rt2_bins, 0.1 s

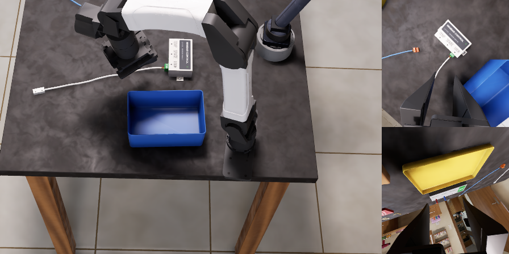R 315 -346 119, 59 39 -71, -34 91 22, 75. L 309 155 109, -11 -26 -96, -65 75 -13, 42. Camera 172 1020 1308, 1 -49 -87, -99 -13 6

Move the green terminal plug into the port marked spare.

0 128 128 128 128 128 128 0 128 122 121 131 132 106 112
